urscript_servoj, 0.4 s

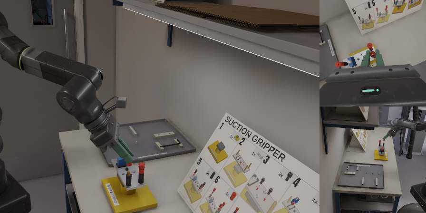R joints 66 21 78 21 48 147, 290 -527 177, 46 -40 -79, -67 -74 -2, 16. Torso joints 333. Base. Camera -212 -1095 644, 68 63 -38, 69 -72 6
servoj([1.1537, 0.3645, 1.3634, 0.3614, 0.8387, 2.5602])
rq_move(219)
set_torso([0.333])
set_base([0.000, 0.000, 0.0000])

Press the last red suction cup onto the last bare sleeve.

servoj([1.1554, 0.3745, 1.3880, 0.3607, 0.7984, 2.5544])
rq_move(222)
set_base([0.000, 0.000, -0.0001])
